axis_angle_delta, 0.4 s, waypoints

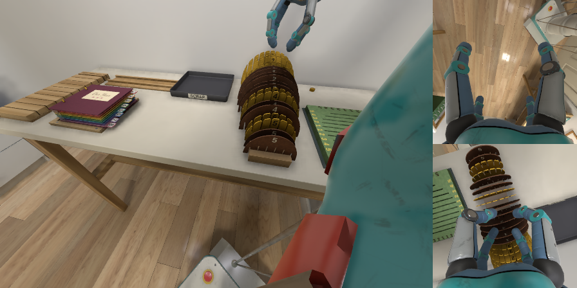R 309 -447 170, -2 32 -95, 89 -43 -16, 41, tips 0 -27 123, 27 0 123, 0 27 123, -26 0 123. L 343 467 346, 0 1 -100, 0 -100 -1, 126, tips 0 73 123, 73 0 123, 0 -73 123, -73 0 123. Base. Head -45 46. Camera 133 -56 248, 49 -49 -72, -71 -71 0

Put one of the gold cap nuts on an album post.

right position: -1.0 -9.0 0.2; rotation: -0.10 -0.17 0.98 24.6; gripper: 4.1; thumb: 0.0 0.0 0.0; index: 0.1 0.0 0.1; middle: 0.0 0.1 0.0; ring: 0.0 0.0 0.0
left position: 0.0 -0.1 0.0
base: 0.0 0.0 0.0
head: 0.1 0.0
